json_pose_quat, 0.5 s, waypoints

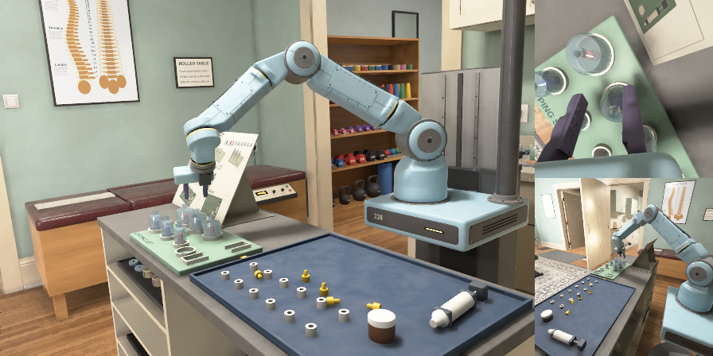R 593 -330 119, -15 -45 -88, -95 32 -1, 40. Base. Camera 1108 762 373, -55 -81 -18, -82 57 -6
{"arm": {"position": [0.593, -0.330, 0.119], "rotation": [0.195, 0.566, -0.788, 0.143], "gripper": 0.040}, "base": [0.000, 0.000, 0.000]}

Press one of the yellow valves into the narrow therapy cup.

{"arm": {"position": [0.596, -0.172, 0.124], "rotation": [0.200, 0.316, -0.925, 0.066], "gripper": 0.023}}
